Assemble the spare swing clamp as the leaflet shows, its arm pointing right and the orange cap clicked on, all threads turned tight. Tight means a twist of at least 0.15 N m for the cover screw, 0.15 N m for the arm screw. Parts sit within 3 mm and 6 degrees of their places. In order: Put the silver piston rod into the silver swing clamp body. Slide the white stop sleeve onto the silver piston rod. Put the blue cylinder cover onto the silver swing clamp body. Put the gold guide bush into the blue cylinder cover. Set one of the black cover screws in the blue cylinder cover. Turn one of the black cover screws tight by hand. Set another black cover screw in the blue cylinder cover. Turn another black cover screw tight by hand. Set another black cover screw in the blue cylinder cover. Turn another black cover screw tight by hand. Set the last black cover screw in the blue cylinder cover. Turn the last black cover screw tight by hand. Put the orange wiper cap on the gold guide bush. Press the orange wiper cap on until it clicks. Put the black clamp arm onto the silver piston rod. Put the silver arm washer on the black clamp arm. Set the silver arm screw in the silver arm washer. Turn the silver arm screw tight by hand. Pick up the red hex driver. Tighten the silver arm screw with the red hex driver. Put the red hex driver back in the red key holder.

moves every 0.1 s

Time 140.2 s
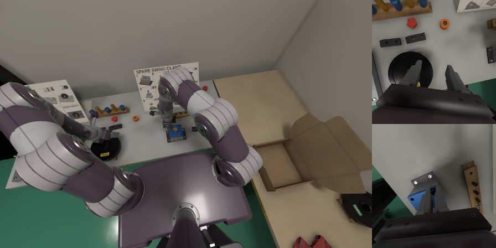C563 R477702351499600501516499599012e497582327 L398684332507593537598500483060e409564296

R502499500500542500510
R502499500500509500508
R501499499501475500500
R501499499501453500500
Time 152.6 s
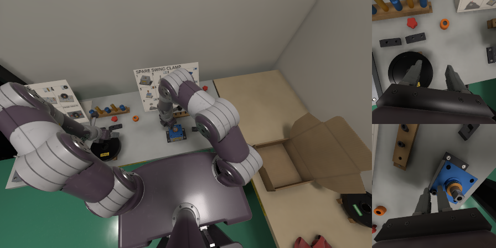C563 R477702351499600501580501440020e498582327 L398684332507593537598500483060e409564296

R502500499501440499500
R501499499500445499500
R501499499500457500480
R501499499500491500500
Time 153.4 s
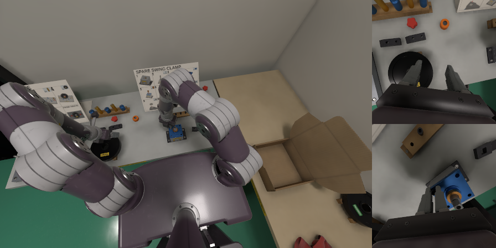C563 R477702351499600502595502468012e498582327 L398684332507593537598500483060e409564296

R502500499500561501500
R501500499499561501500
R501500499499561501500
R501500499500562501500
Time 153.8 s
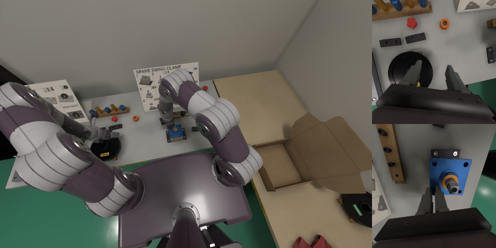C563 R478702351499600502525502403012e498582327 L398684332507593537598500483060e409564296

R501500499500558501500
R501500499500545501500
R501500499500530501500
R501499500500522501500
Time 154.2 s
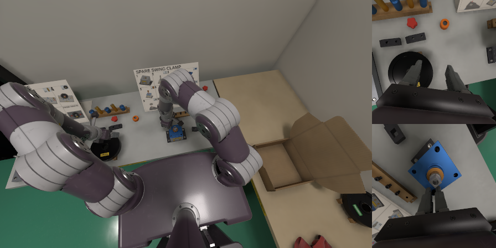C563 R478702351499600502460502408012e498582326 L398684332507593537598500483060e409564296

R501499500500520501500
R501499500500520500500
R501499500500520500500
R501499500500520501500
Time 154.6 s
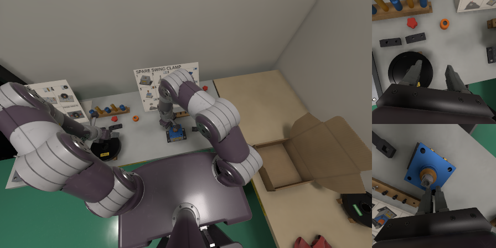C563 R478702351500600502435501424012e498582327 L398684332507593537598500483060e409564296

R501500500500520501500
R501499500500520501500
R501499500500520500500
R501499500500520500500
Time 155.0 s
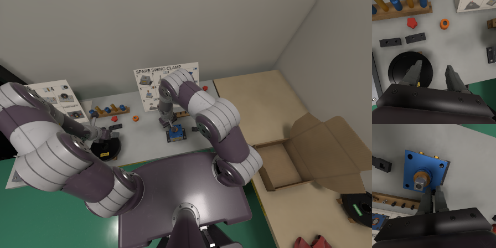C563 R478703351499600502415500447012e498583327 L398684332507593537598500483060e409564296

R501499500500520501500
R501500500500520501500
R501499500500520500500
R501499500500520500500
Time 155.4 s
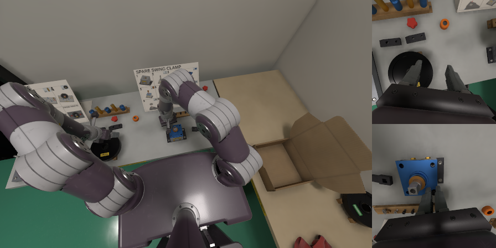C563 R477703351499600501404500473012e498583327 L398684332507593537598500483060e409564296

R501499500500520500500
R501500500501520501500
R501500500501520501500
R501499500500520501500
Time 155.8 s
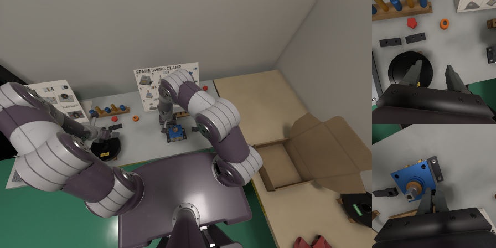C563 R477703351499600502400499503012e498583327 L398684332507593537598500483060e409564296

R501499500500520500500
R501499500500520500500
R501499500500520500500
R502499500500520501500
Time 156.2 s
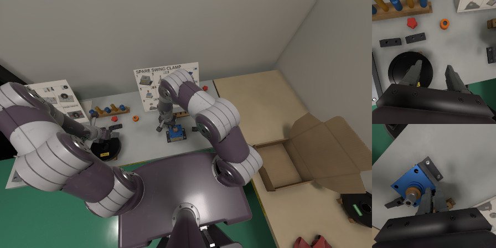C563 R477703351500600501405499532012e498583326 L398684332507593537598500483060e409564296

R502500500500520501500
R501499499500494500500
hold
hold
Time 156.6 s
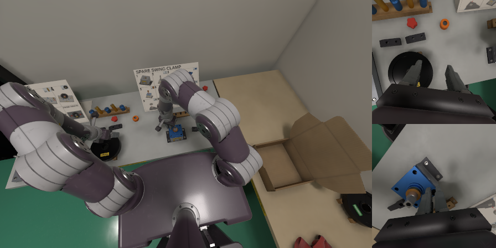C563 R477703351499600501406499534012e498583326 L398684332507593537598500483060e409564296

hold
hold
R501499499500500500510
R501499499500500500508
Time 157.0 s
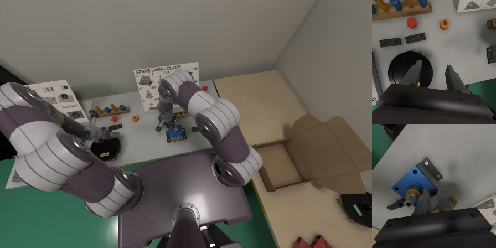C563 R477703351499600501406499534021e498583326 L398684332507593537598500483060e409564296

hold
hold
R501497500
R502491500500499500500
R502484502500494500507
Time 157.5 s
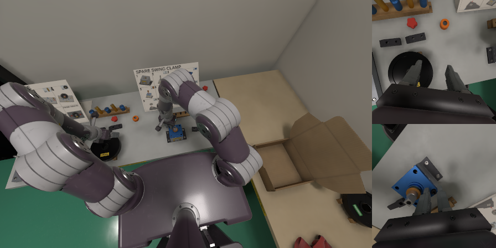C563 R477701351499600501406499533020e498581326 L398684332507593537598500483060e409564296

R504478508500484500500
R505478515500473500500
R506484520500463499500
R507492523500458499500
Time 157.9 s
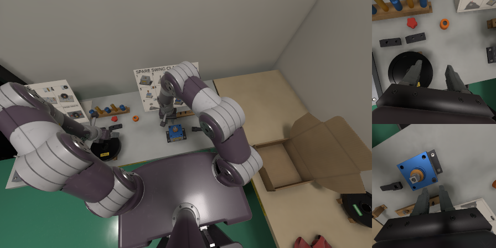C563 R479693357499600501400499498027e501576327 L398684332507593537598500483060e408564296

R507498524500456499500
R507501524500455500500
R507502524500455500500
R507502524500456500500
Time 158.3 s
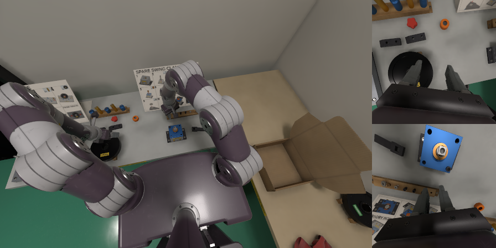C563 R482693367499600500422500438027e505580332 L398684332507593537598500483060e409564296

R507502524501455500500
R507504523501455500500
R507507524501455500500
R507513523501458500500
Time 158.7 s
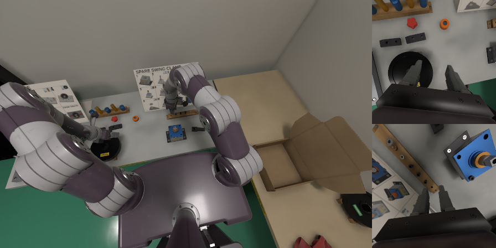C563 R484695378499600500476500403027e507586337 L398684332507593537598500483060e408564296

R506520519501465500500
R505524513500474500500
R503521507501485500500
R502515502501495500500
